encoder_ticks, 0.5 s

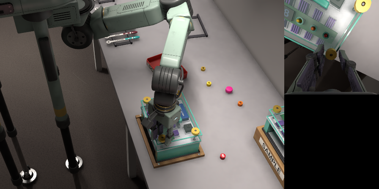R joints 17 110 86 101 70 90 32, 391 -462 128, 0 0 -100, 48 -88 0, 33. Torso joints 618. Base. Camera 110 -1181 1135, 20 66 -73, 96 -28 0
2242,3296,3022,3203,2843,3076,2413,33,618,0,0,2048

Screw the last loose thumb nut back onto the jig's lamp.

2239,3295,3019,3205,2843,3076,1712,33,616,0,0,2048
